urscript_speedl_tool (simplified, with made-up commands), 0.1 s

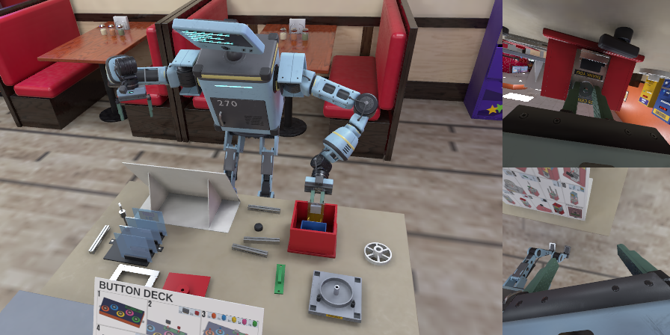R -521 728 1423, 3 98 -17, -98 0 -19, 110. L 210 990 1107, -22 26 -94, 98 2 -22, 24. Base. Camera 1074, -3 58 81, 100 5 0

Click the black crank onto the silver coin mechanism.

right: speedl(in_tool([0.000, 0.000, 0.000, 0.00, 0.00, 0.00]), a=5)
right: rq_move(0)
left: speedl(in_tool([0.003, 0.006, -0.077, 0.00, 0.00, 0.00]), a=5)
left: rq_move(199)
set_base([0.000, 0.000, 0.00])
